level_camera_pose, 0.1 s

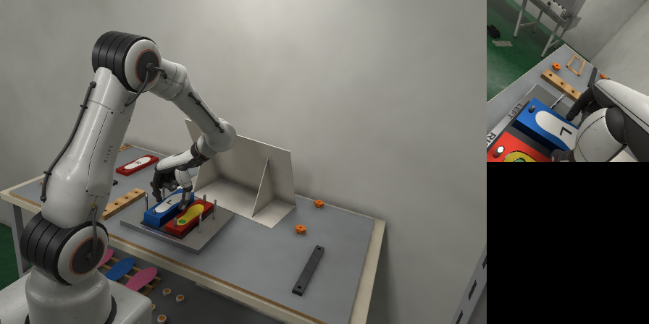R -167 608 1046, -2 100 1, -91 -2 41, 40, tips 21 24 176, 21 110 178, 9 62 105, -14 57 93, -30 55 82. Base. Camera 683, 4 39 92, 99 -11 0
R458652511498600501409498541040t500500500i500500500m500500500r500500500l500500500 B500500500

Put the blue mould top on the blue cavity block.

R458649512498600501409498541044t501497500m500500499r500500501l500500501
